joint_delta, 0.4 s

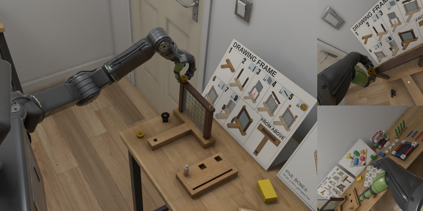R joints 9 72 9 131 -114 56 -69, 469 -266 349, 46 81 -37, 78 -57 -26, 96, tips 15 -12 123, 21 106 124, 4 106 125, -13 107 122, -28 104 102. L joints 58 39 -20 62 32 -80 13, 637 463 196, -2 1 -100, -95 -31 2, 22, tips 16 -29 124, 24 -67 125, 6 -65 125, -10 -40 60, -21 -40 54. Torso joints 443. Base. Camera 199 -535 1052, 24 70 -68, 94 -33 -1

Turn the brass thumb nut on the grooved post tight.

R498500502500500500500500 L550519494378717531123485t501484495i499508498m500508497r500499497l500500498
